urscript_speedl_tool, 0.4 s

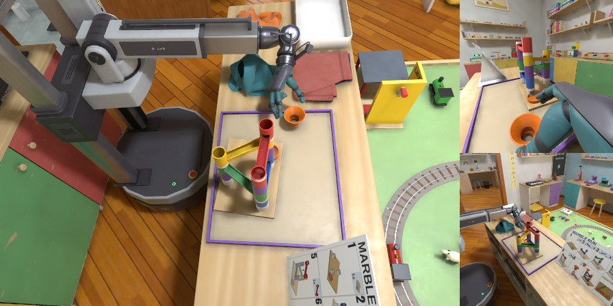R 89 813 616, 33 72 -61, -77 -16 -61, 93, tips 15 -8 122, 24 101 120, 6 103 123, -9 32 79, -18 32 70. Base. Camera 1662, -12 87 49, 99 14 0

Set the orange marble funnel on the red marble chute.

speedl(in_tool([-0.009, -0.008, 0.068, 0.00, 0.00, 0.00]), a=5)
rq_move(0)
set_thumb([0.000, 0.000, 0.000])
set_index([0.000, 0.000, 0.000])
set_middle([0.000, 0.000, 0.000])
set_ring([0.000, 0.000, 0.000])
set_little([0.000, 0.000, 0.000])
set_base([0.000, 0.000, 0.000])
